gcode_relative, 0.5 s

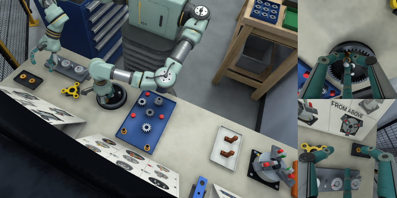R 523 -368 162, 56 -18 -81, -27 -96 3, 77, tips 0 -46 146, 40 23 146, -40 23 147. L 492 -64 39, 0 -1 -100, -4 -100 1, 14, tips 0 13 146, 14 -8 147, -14 -8 146. Base. Camera 886 322 896, -50 -18 -85, -44 89 7

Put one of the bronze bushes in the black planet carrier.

T1 G91 G1 X0.0 Y0.0 Z0.0 A0.0 B0.0 C0.0 S77.1
T2 G91 G1 X-0.1 Y0.4 Z-0.1 A0.0 B0.0 C0.0 S23.6
T2 M100 (thumb) 0.0 12.6 3.8
T2 M100 (index) 14.6 -7.6 5.0
T2 M100 (middle) -13.4 -7.5 5.2
